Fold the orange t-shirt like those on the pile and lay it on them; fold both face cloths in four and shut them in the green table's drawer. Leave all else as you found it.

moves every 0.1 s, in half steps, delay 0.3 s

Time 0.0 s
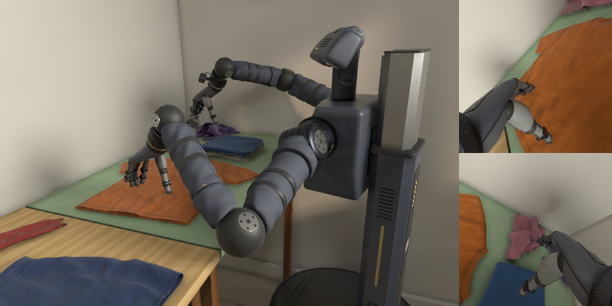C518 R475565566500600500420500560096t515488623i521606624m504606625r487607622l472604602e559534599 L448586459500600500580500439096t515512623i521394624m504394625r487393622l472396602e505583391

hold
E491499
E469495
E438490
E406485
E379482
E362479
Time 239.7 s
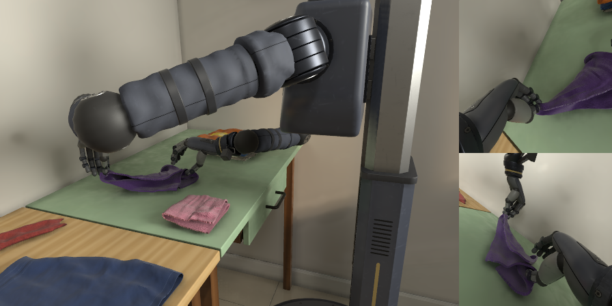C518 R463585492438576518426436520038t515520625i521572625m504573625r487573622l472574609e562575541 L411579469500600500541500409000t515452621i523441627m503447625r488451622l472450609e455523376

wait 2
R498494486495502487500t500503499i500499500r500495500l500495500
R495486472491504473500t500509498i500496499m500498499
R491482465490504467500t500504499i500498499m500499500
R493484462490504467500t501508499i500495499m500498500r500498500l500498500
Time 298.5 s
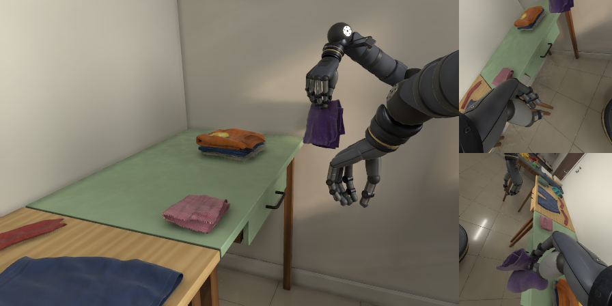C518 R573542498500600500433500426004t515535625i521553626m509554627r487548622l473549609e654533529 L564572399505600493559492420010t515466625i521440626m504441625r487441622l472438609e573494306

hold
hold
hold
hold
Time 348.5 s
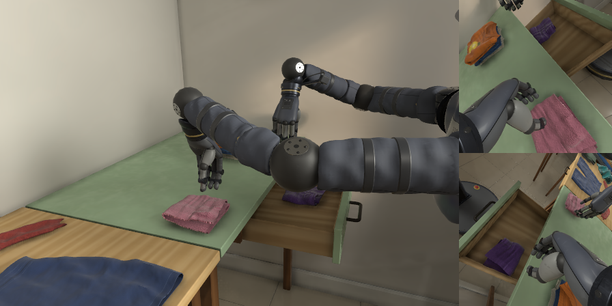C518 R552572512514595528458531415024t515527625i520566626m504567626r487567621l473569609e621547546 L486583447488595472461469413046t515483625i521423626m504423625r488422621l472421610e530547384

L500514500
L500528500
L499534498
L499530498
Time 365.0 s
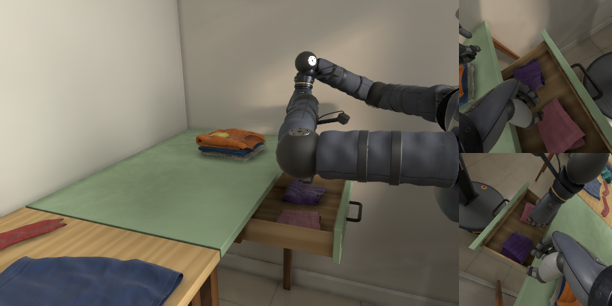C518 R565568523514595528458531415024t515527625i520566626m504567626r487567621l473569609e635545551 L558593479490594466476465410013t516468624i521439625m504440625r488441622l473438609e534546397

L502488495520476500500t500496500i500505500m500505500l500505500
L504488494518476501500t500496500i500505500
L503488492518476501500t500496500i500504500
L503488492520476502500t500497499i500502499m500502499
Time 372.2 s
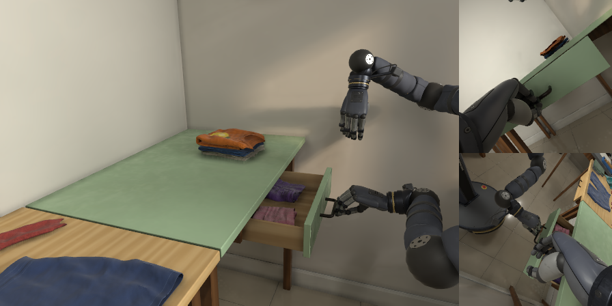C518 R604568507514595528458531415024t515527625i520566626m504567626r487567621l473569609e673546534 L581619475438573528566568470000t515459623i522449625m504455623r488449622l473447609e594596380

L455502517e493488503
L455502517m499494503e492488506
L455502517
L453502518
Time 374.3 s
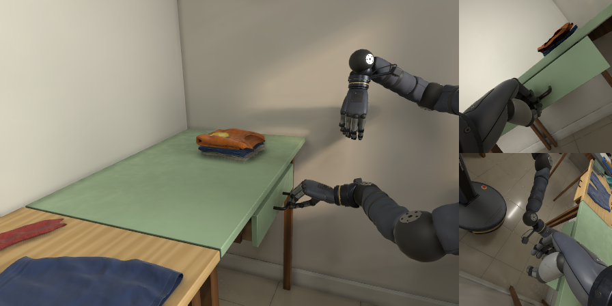C518 R604568507514595528458531415024t515527625i520566626m504567626r487567621l473569609e673546534 L550619488437573528566569470000t515459622i521449625m504455623r488449622l473447609e591587388

L479502507
L479502507
L479504507
L483504505
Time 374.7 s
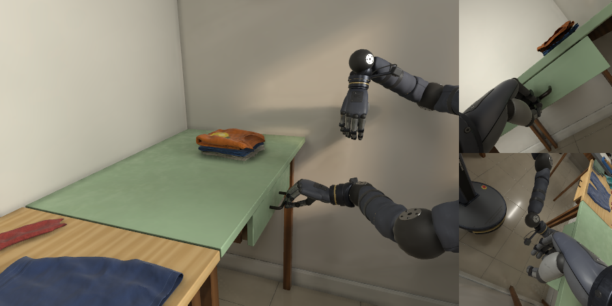C518 R604568507514595528458531415024t515527625i520566626m504567626r487567621l473569609e673546534 L547619490437573528566569470000t515459622i521449625m504456623r488449622l473447609e591586389

hold
L490502502
hold
hold
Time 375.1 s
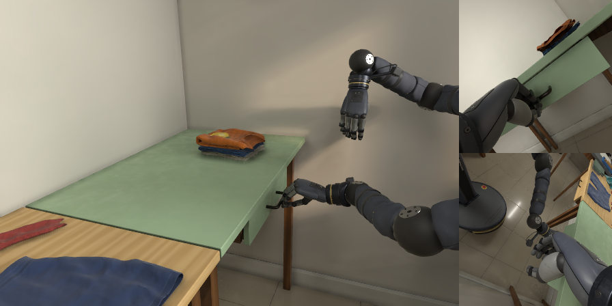C518 R604568507514595528458531415024t515527625i520566626m504567626r487567621l473569609e673546534 L545619491437573528566569470000t515459622i521449625m504455623r488449622l473447609e591585390

hold
L488504503
L486504504
L486504504
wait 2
L510500492t500499500m498492504e491498489
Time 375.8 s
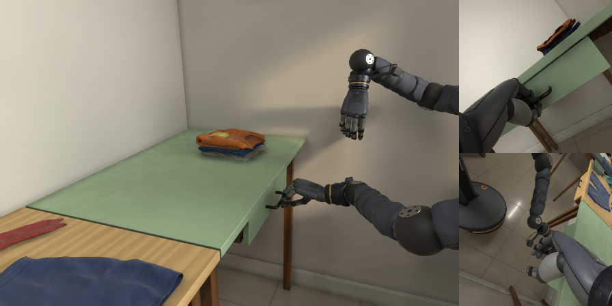C518 R604567506513595528458531415024t515527625i520566626m504567626r487567621l473569609e673546534 L544619491437573528566569470000t516459622i521449625m504456622r488450622l473447609e591585390

L532496482t500507501i500493501m497485505r500495501l498492502e488502477
L545492477t500523502i501482502m499473503r499482501l497482502e489508474
L550488475t500532501i500474501m500466501r500471501l499475501e494510476
L553490476t500526500i500474499m501478499r500472500l502476499e496510480
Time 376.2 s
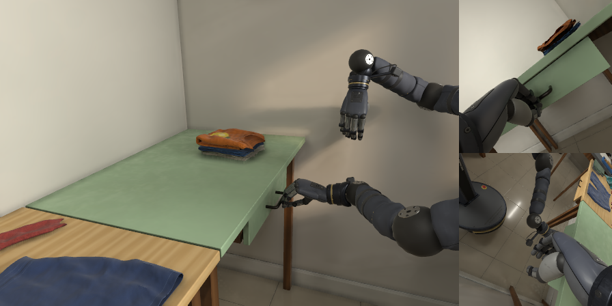C518 R604568507514595528458531415024t515527625i520566626m504567626r487567621l473569609e673546534 L546619490437573528566569470000t515459622i521449625m503451625r488449622l473447609e591585389

L550490475499500498500i499483498m502486498l502484498
L544484466498502494500t500505500r500492498l502491498
L540474455497504493500r500497499
L537472450497506493500i500499500m500499500
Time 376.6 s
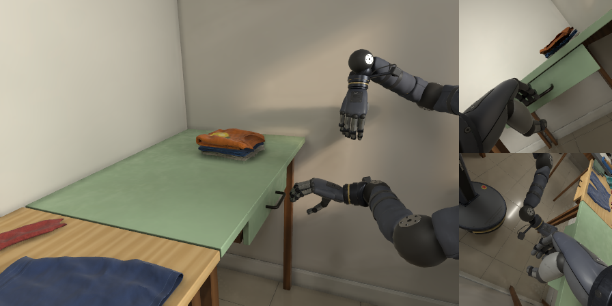C518 R604568507514595528458531415024t515527625i520566626m504567626r487567621l473569609e673546534 L557617484438573528566568470054t515489624i522421626m502419626r487420623l472419611e589587384

L537472448496506491500t500499500l500499500e480494457
L537472450494506492500m500501500e479490461
L537472450495506493500e483492464
L537472450496506491500e487496464
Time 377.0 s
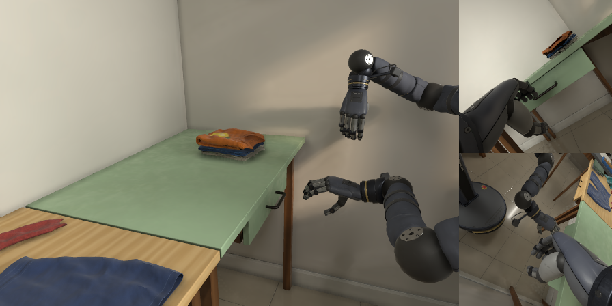C518 R604568507514595528458531415024t515527625i520566626m504567626r487567621l473569609e673546534 L566612474443577529569564466062t515492624i521416625m504415626r487415622l473414609e586589376

L534474453496504491500e489496470
L521484472
hold
L501500502
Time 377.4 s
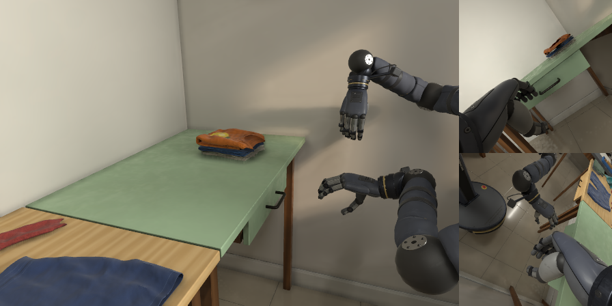C518 R604568507514595528458531415024t515527625i520566626m504567626r487567621l473569609e673546534 L575606463449581529571558461061t515491624i521416625m504416626r487415622l473413609e582587367

L501500502500502500500
hold
hold
L500500500
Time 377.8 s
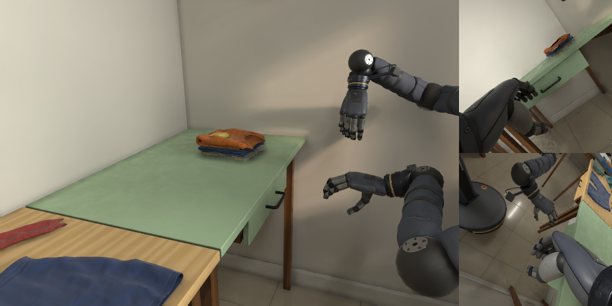C518 R604568507514595528458531415024t515527625i520566626m504567626r487567621l473569609e673546534 L577604461450582528572557460061t515491624i521416625m504416626r487415622l473413609e581587365

hold
hold
hold
hold
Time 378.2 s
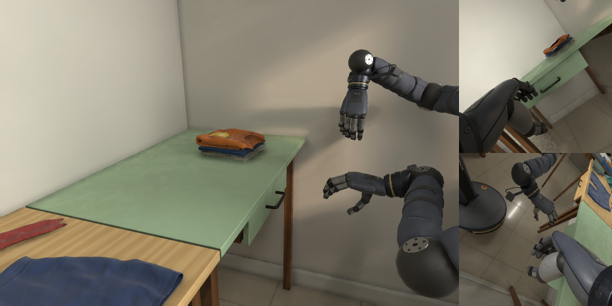C518 R604568507514595528458531415024t515527625i520566626m504567626r487567621l473569609e673546534 L576604461450582528571557460061t515491624i521416625m504416626r487415622l473413609e581587365

hold
hold
hold
hold
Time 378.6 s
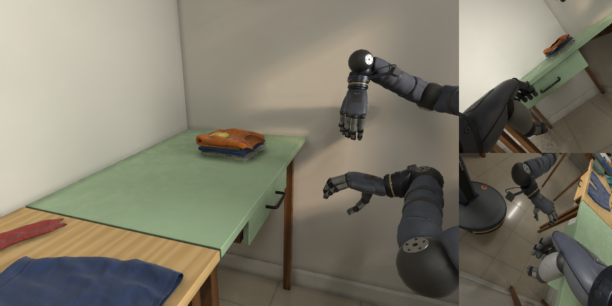C518 R604568507514595528458531415024t515527625i520566626m504567626r487567621l473569609e673546534 L576604461450582528571557460061t515491624i521416625m504416626r487415622l473413609e581587365

done
